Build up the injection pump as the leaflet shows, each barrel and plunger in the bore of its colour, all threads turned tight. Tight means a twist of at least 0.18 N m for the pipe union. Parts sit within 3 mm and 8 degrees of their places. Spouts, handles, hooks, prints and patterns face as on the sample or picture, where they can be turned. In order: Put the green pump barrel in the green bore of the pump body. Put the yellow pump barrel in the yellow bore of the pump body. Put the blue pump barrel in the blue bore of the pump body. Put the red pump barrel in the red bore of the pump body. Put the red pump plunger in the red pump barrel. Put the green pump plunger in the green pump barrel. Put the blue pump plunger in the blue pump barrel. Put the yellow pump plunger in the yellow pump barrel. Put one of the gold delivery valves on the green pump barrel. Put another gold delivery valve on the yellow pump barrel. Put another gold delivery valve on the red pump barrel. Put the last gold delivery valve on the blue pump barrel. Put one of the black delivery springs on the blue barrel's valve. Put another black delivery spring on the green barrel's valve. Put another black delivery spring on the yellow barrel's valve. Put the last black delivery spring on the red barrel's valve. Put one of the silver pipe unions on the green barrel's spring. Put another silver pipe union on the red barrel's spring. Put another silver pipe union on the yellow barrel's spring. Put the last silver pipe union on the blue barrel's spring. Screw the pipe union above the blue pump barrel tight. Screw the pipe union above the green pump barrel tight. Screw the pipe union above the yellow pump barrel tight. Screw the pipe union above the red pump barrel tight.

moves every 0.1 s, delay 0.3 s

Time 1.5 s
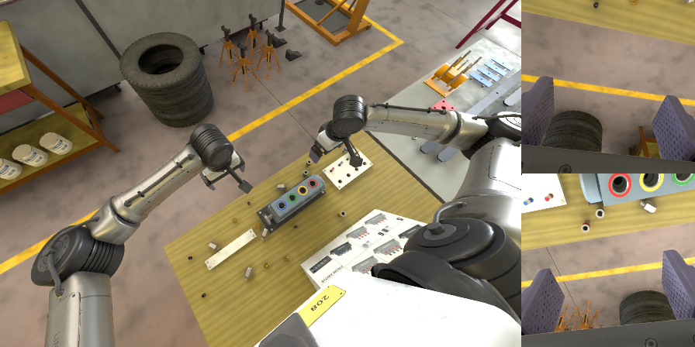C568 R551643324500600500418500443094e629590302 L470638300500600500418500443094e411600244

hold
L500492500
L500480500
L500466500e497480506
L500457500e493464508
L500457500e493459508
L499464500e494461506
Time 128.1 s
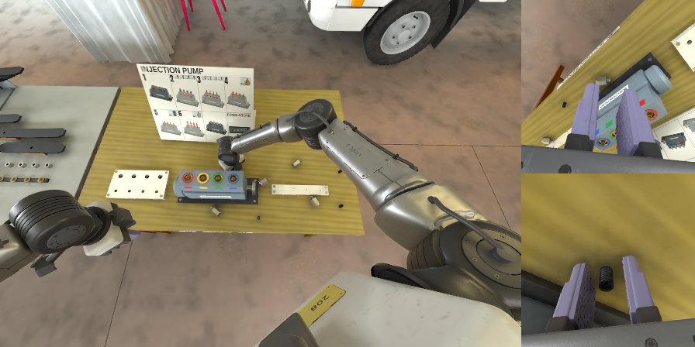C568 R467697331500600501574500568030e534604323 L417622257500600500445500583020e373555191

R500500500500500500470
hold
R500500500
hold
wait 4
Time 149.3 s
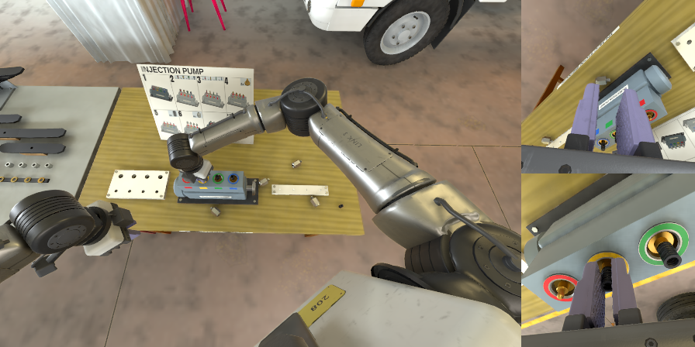C568 R445657307500600500594500465011e522589323 L417622257500600500445500583020e373555191

hold
hold
hold
R500492500500500500539
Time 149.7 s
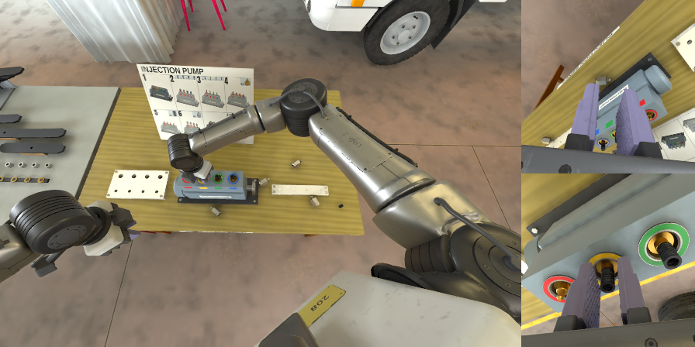C568 R445658307500600500594500465020e522589323 L417622257500600500445500583020e373555191

R502483502
R512474513
R524470523
R538472524e541478519
R547479518
R553485511
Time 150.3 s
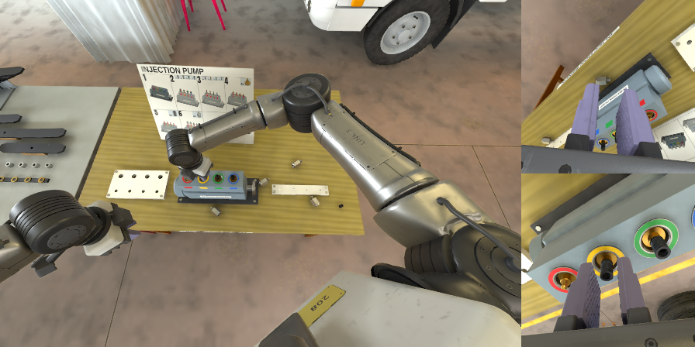C568 R447652308500600500594500465021e525586325 L417622257500600500445500583020e374555191

R555489506
R556492503
R556495502
R557498500e556492501
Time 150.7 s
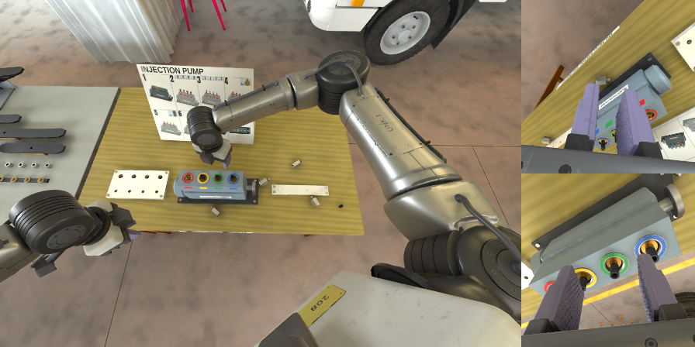C568 R465642316500600500594500465058e543579332 L417622257500600500445500583020e373555191

R557500498
R556501497
R556504495
R556506494
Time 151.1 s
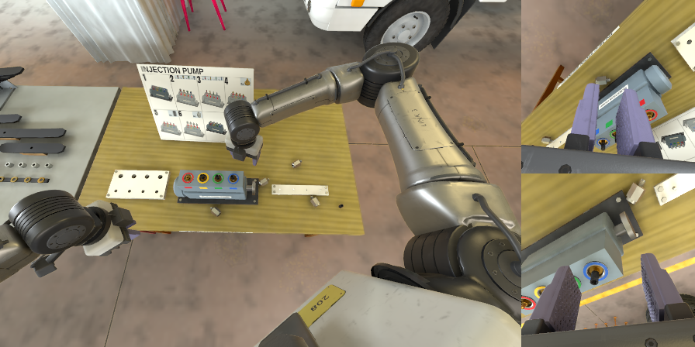C568 R488640317500600500594500465059e566576334 L417622257500600500445500583020e373555191

R556507493
R555509493
R555511492
R554513490
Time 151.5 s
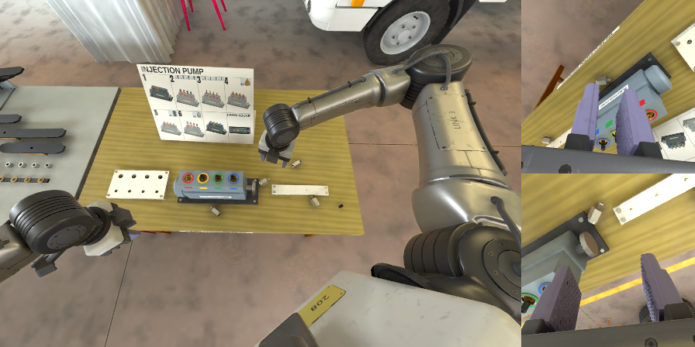C568 R511641315499600500594500465059e589575330 L417622257500600500445500583020e373555191

R554515489
R552517489
R551520488
R549523486
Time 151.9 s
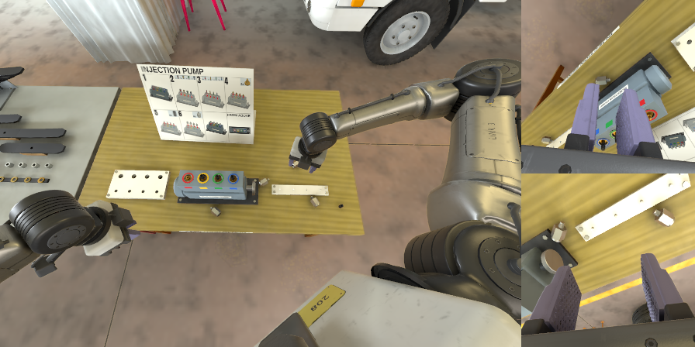C568 R531644313500600500594500465059e612575320 L417622257500600500445500583020e373555191

R548526485
R545529484
R542533483501500500500
R536537482
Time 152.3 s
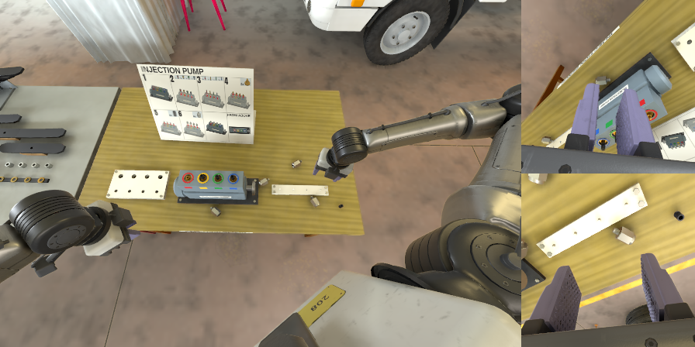C568 R555653307500600500594500465059e630574305 L417622257500600500445500583020e373555191

R532541480
R524545480
R518547480
R509542482
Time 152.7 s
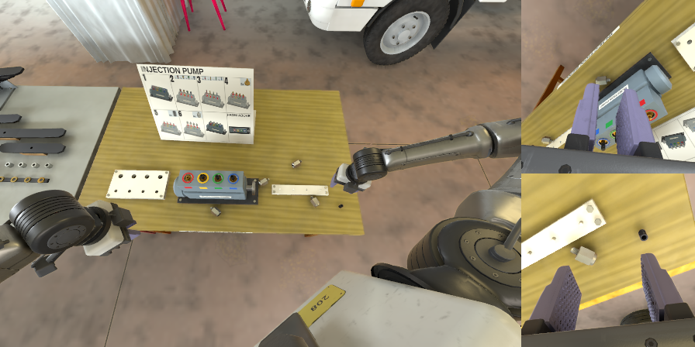C568 R572667300500600500594501465059e638572295 L417622257500600500445500583020e373555191

R504533486
R501519492
hold
hold
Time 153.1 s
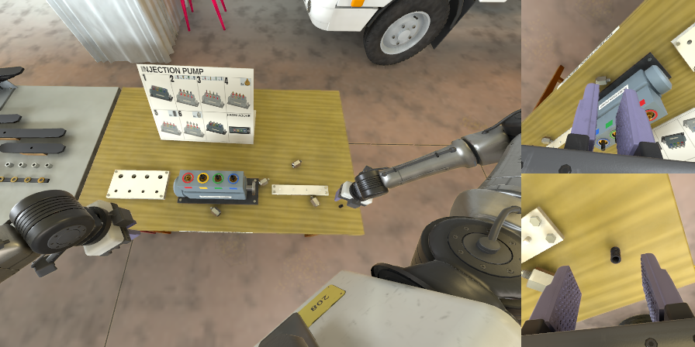C568 R580685292500600501594501465059e634578300 L417622257500600500445500583020e373555191

hold
hold
hold
R500510499499500499460
